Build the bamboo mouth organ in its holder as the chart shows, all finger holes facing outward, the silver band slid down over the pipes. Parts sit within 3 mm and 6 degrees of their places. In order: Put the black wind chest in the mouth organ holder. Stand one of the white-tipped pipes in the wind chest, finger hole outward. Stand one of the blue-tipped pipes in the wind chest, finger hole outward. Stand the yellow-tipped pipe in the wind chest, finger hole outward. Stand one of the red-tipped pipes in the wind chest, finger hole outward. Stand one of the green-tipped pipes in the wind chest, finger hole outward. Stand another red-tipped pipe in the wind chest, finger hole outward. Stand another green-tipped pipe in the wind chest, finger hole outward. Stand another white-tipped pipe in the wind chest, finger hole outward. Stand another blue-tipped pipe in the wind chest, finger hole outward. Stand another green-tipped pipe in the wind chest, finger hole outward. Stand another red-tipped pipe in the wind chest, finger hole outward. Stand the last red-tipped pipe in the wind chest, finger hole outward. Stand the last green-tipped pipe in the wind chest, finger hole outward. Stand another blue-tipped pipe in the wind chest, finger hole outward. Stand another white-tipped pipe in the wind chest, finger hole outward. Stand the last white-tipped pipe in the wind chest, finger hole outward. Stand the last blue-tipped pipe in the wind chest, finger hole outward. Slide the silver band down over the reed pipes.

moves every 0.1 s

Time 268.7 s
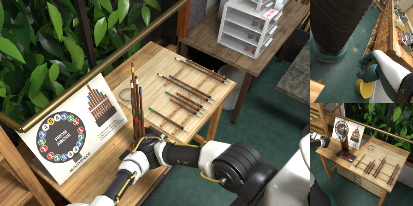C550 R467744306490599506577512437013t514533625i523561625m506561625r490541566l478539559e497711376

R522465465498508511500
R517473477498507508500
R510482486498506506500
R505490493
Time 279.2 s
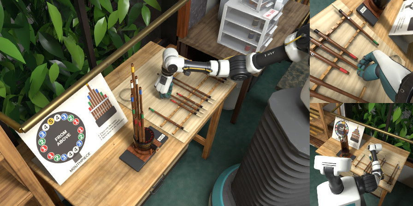C550 R517777503524592531444540427004t515539624i523558625m506558625r490540562l479539556e594723493

Rr500500497l500500498
hold
Rr500500497l500500498
R501492499
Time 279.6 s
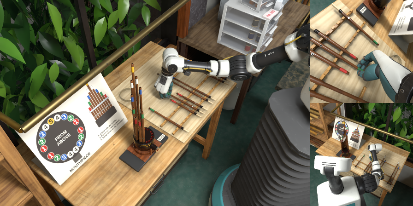C550 R517777503524592531444540427004t515539624i523558626m506558625r490540559l479539554e594723493

R501480499t501513496r500501497l500501498
R499471497500499501500
R497470493499497503500
R493473488497493506500i499493497r499501499l500501499
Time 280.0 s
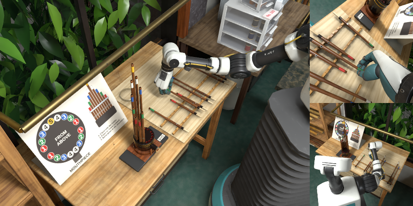C550 R516768502521593531445538426005t515538624i523558626m506558625r490541557l479540552e594722495

R488475483495488510500
R485476481494484513500
R484476481493483514500r500502499l500501499
R486477483493483514500
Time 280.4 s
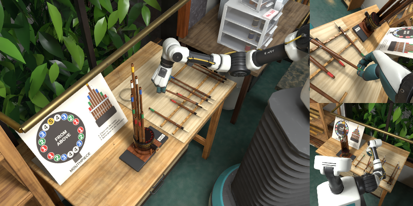C550 R509758494499597526456523413004t515538624i523557625m506558625r490542556l478541551e594721497

R487477484493483515500
R488477484493483515500
R489477484493484516500
R490477484493484516500
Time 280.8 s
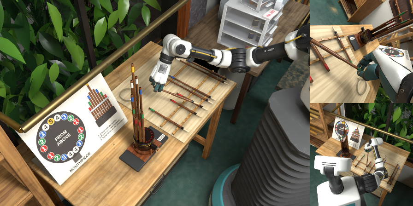C550 R502749487473595513476506403004t515538624i523557625m506558625r490543555l478542551e595719501

R492478484493484516500
R492476484493484516500
R494476483493485517500
R495476482493485517500
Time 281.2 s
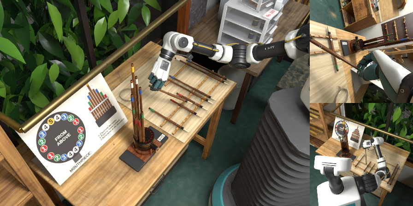C550 R498739480450586495499493400004t515538624i523557625m506558625r490543555l478542551e596716505

R497477482493485517500
R498476483493486518500
R500476482493487518500
R502476481493487518500
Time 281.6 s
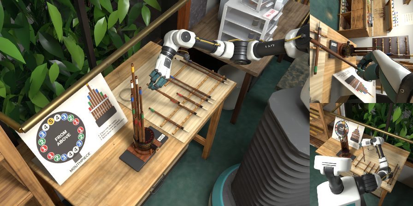C550 R496729472433570475522486403004t515538624i523557625m506558625r490543555l478542551e597714509

R503476481493487518500
R503475481493487519500
R504474481493488519500
R506474480493488519500
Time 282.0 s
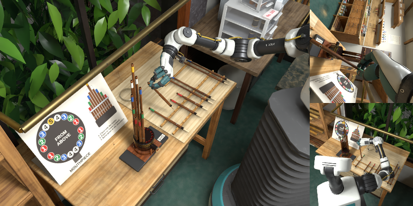C550 R496718463423546455543486411004t515538624i523557625m506558625r490543555l478542551e598713511

R508475479493488519500
R508474478492489520500
R507473477492490520500
R507473476493490519500
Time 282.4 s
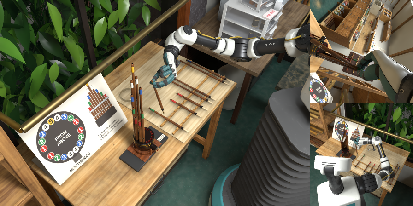C550 R499707454422518439560492421004t515538624i523557625m506558625r490543555l478542551e597713511

R506474475494491518500
R502481478495493515500
R498492483497495509500
R497499489
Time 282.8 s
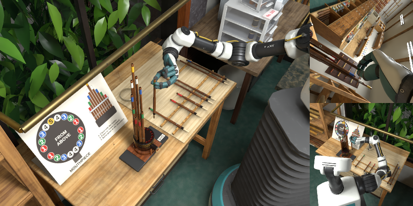C550 R500699445428498431569500428004t515538624i523557625m506558625r490543555l478542551e594715505

R498500494500499501500
R500499497
hold
hold
